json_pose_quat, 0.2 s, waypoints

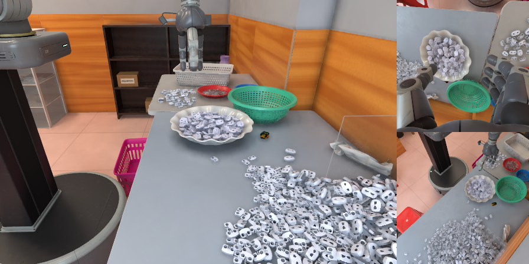R 620 -1 204, 2 -22 -98, -5 97 -22, 109, tips 0 -72 176, 30 61 178, 0 61 178, -30 61 178. Camera 614 -836 382, 3 89 -46, 100 -3 0
{"arm": {"position": [0.620, -0.001, 0.204], "rotation": [0.009, -0.026, 0.994, -0.109], "gripper": 0.109, "thumb": [0.000, -0.072, 0.176], "index": [0.030, 0.061, 0.178], "middle": [0.000, 0.061, 0.178], "ring": [-0.030, 0.061, 0.178]}}

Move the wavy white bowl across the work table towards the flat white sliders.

{"arm": {"position": [0.628, 0.005, 0.189], "rotation": [0.012, -0.035, 0.988, -0.152], "gripper": 0.098, "thumb": [0.000, -0.063, 0.175], "index": [0.030, 0.056, 0.178], "middle": [0.000, 0.056, 0.178], "ring": [-0.030, 0.056, 0.178]}}
